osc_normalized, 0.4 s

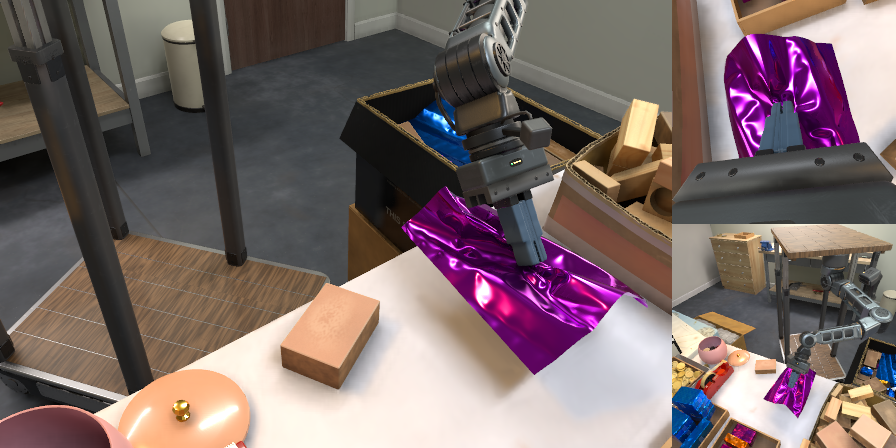R 832 -369 112, 47 -43 -77, -68 -74 0, 2. Camera 778 -949 565, -24 76 -61, 95 30 0

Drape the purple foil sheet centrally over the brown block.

[-0.091, -0.051, 0.145, 0.000, 0.000, 0.000, 0.93]
